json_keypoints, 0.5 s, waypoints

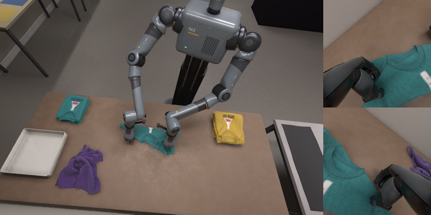R 589 -216 31, -33 -5 -94, 93 14 -33, 35, tips 17 22 123, 26 73 124, 6 73 124, -15 72 121. L 529 12 45, -40 -17 -90, -85 -30 43, 33, tips 17 -23 123, 26 -72 125, 6 -73 124, -15 -70 121. Base. Camera 877 40 1085, -48 -13 -87, -39 92 7
{"right": {"points": [628.8, -209.4, 143.9, 563.6, -219.8, 40.0, 614.9, -212.1, 21.6], "thumb": [16.9, 21.9, 123.3], "index": [25.9, 73.3, 124.2], "middle": [5.6, 73.3, 124.4], "ring": [-14.8, 72.0, 121.0]}, "left": {"points": [576.9, 31.7, 153.4, 506.5, 3.7, 56.6, 551.8, 19.5, 33.7], "thumb": [16.8, -22.7, 123.4], "index": [25.8, -71.8, 124.5], "middle": [5.6, -73.1, 124.4], "ring": [-14.6, -69.6, 121.1]}, "base": [0.0, 0.0, 0.000]}

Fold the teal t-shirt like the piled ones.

{"right": {"points": [621.5, -210.5, 143.5, 562.0, -220.1, 37.6, 601.9, -214.1, 23.3], "thumb": [16.9, 27.4, 123.3], "index": [25.8, 67.8, 124.2], "middle": [5.6, 66.1, 124.4], "ring": [-14.6, 65.7, 121.0]}, "left": {"points": [570.5, 29.0, 154.1, 504.8, 2.6, 54.9, 540.8, 15.2, 36.7], "thumb": [17.0, -27.4, 123.2], "index": [25.7, -66.0, 124.6], "middle": [5.6, -65.8, 124.4], "ring": [-14.5, -65.5, 121.1]}}
